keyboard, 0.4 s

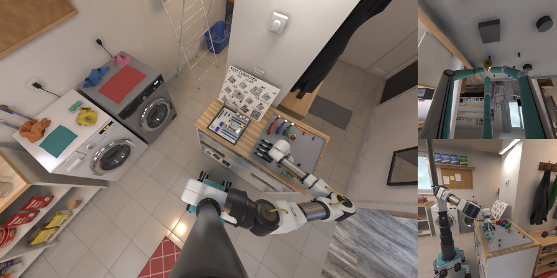R 593 1030 124, 51 71 -49, 85 -36 38, 19, tips 0 -16 200, 14 8 200, -14 8 200. Base. Camera 1063, -1 93 36, 100 1 0

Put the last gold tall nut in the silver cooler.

> f12 x2
